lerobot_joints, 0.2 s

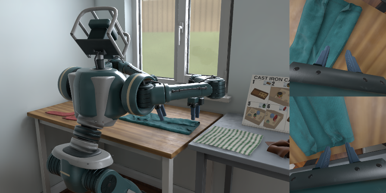R joints 96 50 -99 95 -87 86 -45, 491 -263 822, 0 -1 -100, 100 -2 0, 41. L joints 104 -1 -101 104 84 -66 35, 353 -135 839, 23 -24 -94, -94 -31 -15, 44. Torso joints 257. Base. Camera -810 -861 1291, 78 57 -24, 59 -81 -1
{"right_j1.pos": 96.1, "right_j2.pos": 50.4, "right_j3.pos": -98.7, "right_j4.pos": 94.8, "right_j5.pos": -86.6, "right_j6.pos": 86.0, "right_j7.pos": -44.7, "right_grip.pos": 37, "left_j1.pos": 104.5, "left_j2.pos": -1.0, "left_j3.pos": -101.1, "left_j4.pos": 104.5, "left_j5.pos": 84.1, "left_j6.pos": -65.8, "left_j7.pos": 35.4, "left_grip.pos": 40, "t1.pos": 257.2, "forward.pos": 0.0, "left.pos": 0.0, "turn_left.pos": 0.0}

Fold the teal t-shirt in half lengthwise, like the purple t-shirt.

{"right_j1.pos": 95.6, "right_j2.pos": 49.5, "right_j3.pos": -98.6, "right_j4.pos": 93.5, "right_j5.pos": -87.0, "right_j6.pos": 85.4, "right_j7.pos": -37.7, "right_grip.pos": 40, "left_j1.pos": 104.0, "left_j2.pos": -6.2, "left_j3.pos": -101.0, "left_j4.pos": 100.5, "left_j5.pos": 80.6, "left_j6.pos": -66.2, "left_j7.pos": 45.5, "left_grip.pos": 40, "t1.pos": 257.3, "forward.pos": 0.2, "left.pos": -0.1, "turn_left.pos": 0.0}
